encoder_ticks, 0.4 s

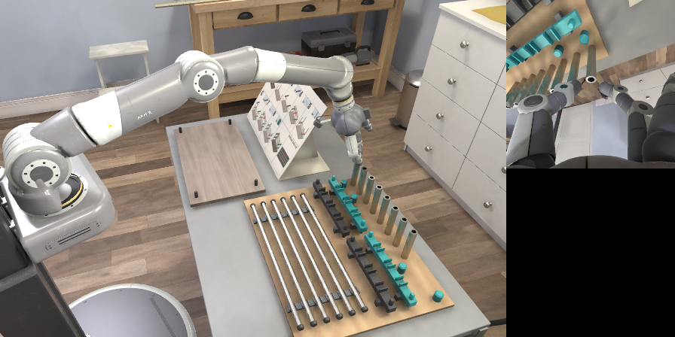R joints 7 71 -9 37 -25 66 -63, 878 -208 143, 23 -29 -93, 78 63 0, 29, tips 0 -27 176, 30 121 160, 0 25 178, -30 121 160. Torso joints 722. Base. Camera 49 -799 900, 45 62 -64, 81 -59 -1
2123,2851,1941,2472,1763,2801,1337,29,0,-27,176,30,121,160,0,25,178,-30,121,160,722,0,0,2048

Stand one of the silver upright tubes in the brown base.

2121,2862,1943,2489,1771,2765,1365,23,0,-22,176,30,124,157,0,21,178,-30,124,157,722,0,0,2048
